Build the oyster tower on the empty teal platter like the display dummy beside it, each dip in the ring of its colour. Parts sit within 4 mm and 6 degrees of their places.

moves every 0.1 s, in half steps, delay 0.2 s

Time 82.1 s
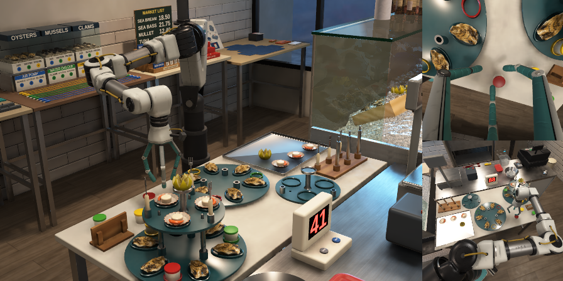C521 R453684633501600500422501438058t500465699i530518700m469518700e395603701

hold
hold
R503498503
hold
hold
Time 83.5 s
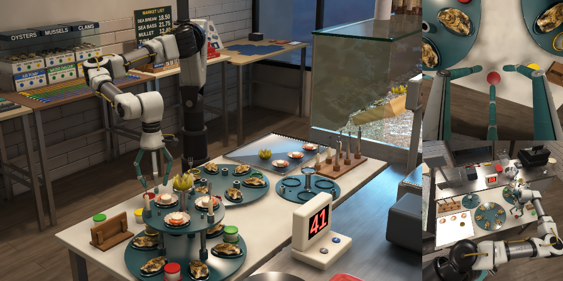C521 R448688632500600500423500436058t500465699i530518700m469518700e393603703

B512503482
B520505469
B522505465
B516504476
hold
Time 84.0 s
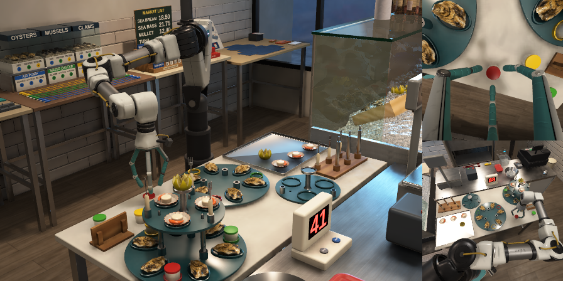C521 R443688634500600500420500441058t500465699i530518700m469518700e392603707

hold
R499500498
hold
hold
hold
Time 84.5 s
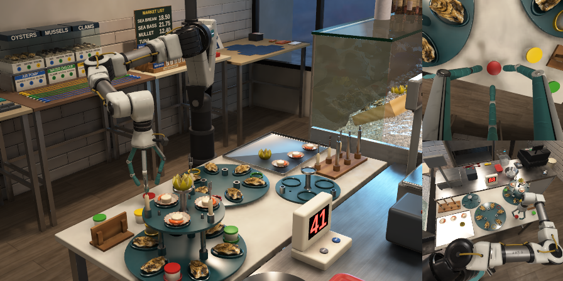C521 R440688635500600500418500443058t500465699i530518700m469518700e393603711

hold
R501502502500484500500t500501500i499499500m501499500
R499510503500470500500
R499516503501460502500
R499518503501460502500e506508493
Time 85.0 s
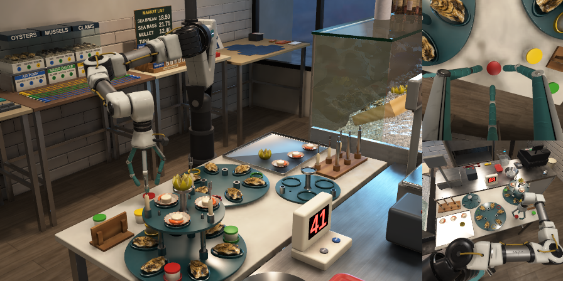C521 R440688635500600500421500439057t500465699i530517700m469517700e392603711

R501512502500472500500
hold
hold
hold
hold
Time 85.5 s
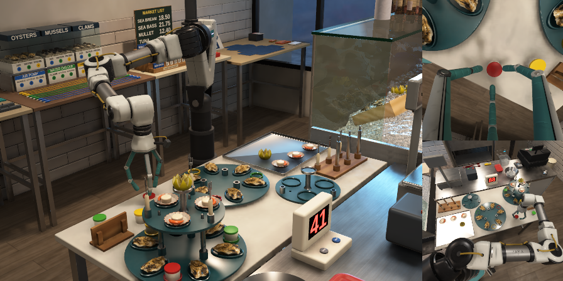C521 R440691635500600500435500424056t500466699i530517700m470517700e393604711

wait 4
R502498499
hold
hold
hold
R509508496
R513522490
R513536490
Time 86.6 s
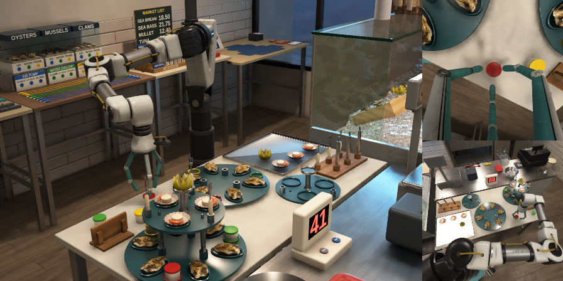C521 R440692634500600500435500424056t500466699i530517700m470517700e393604711

R508542494
R504530498
hold
R503502503
hold
